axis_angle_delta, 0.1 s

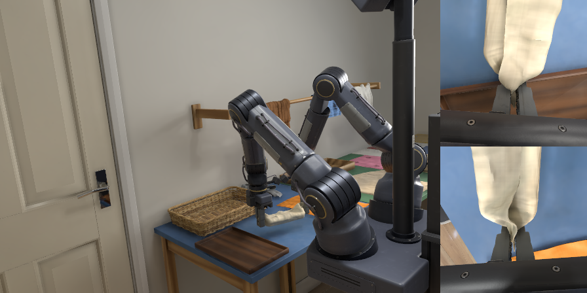R 407 -131 64, 0 0 -100, 97 -26 0, 5. L 463 63 62, 0 0 -100, -97 26 0, 6. Base. Camera -471 996 631, 75 -63 -20, -65 -76 -9

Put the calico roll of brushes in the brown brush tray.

right position: -0.7 2.3 0.1; rotation: -0.01 0.01 -1.00 7.5; gripper: 0.5
left position: 1.9 1.3 0.1; rotation: 0.00 0.00 -1.00 7.5; gripper: 0.5
base: 0.0 0.0 0.0
